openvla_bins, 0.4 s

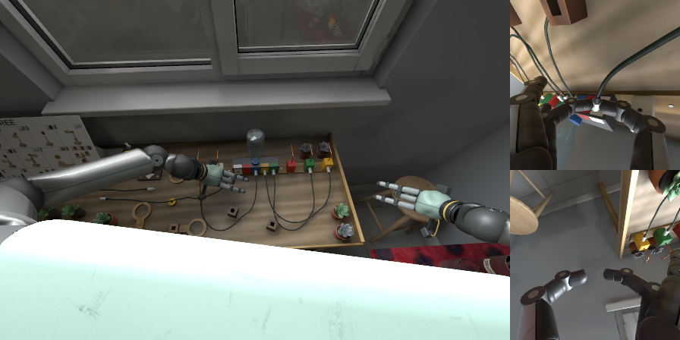R 504 78 663, -4 -18 98, -99 -14 -7, 21, tips 0 -20 129, 23 102 129, 0 19 130, -23 103 129. L -102 42 800, 55 22 81, -78 -23 59, 7, tips 0 15 128, 23 -76 145, 0 -9 131, -23 -77 146. Base. Camera 1555, 0 -48 -87

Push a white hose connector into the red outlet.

128 128 128 128 128 128 43 128 128 128 128 128 128 128 128 128 128 128 128 165 131 140 120 117 75 0 128 127 128 128 128 128 128 128 128 128 127 128 128 128 128
